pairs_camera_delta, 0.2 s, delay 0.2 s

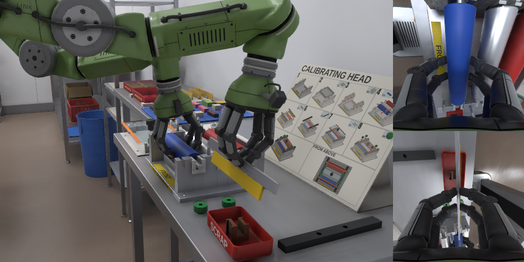R 78 48 729, -19 96 19, -91 -10 -40, 0, tips 18 -7 146, 18 7 145, -18 7 146, -18 -7 146. L -40 44 1013, 16 93 33, 91 -26 31, 36, tips 19 26 146, 18 -26 146, -18 -26 146, -18 26 146. Base. Camera 381, 0 -96 -27

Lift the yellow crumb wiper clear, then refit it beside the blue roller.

R: position x=-1 y=-1 z=+0 thumb thumb_x=+0 thumb_y=+25 thumb_z=-15 index index_x=+0 index_y=-35 index_z=-24 middle middle_x=+0 middle_y=-36 middle_z=-24 ring ring_x=+0 ring_y=+36 ring_z=-25 | L: position x=-1 y=+3 z=+1 rotation rx=+0.0 ry=+0.2 rz=-0.3 grip=-15 thumb thumb_x=+0 thumb_y=-34 thumb_z=-15 index index_x=-2 index_y=+49 index_z=-30 middle middle_x=-2 middle_y=+49 middle_z=-30 ring ring_x=-2 ring_y=-48 ring_z=-29 | base forward=+0 left=+0 turn_left=+0.0
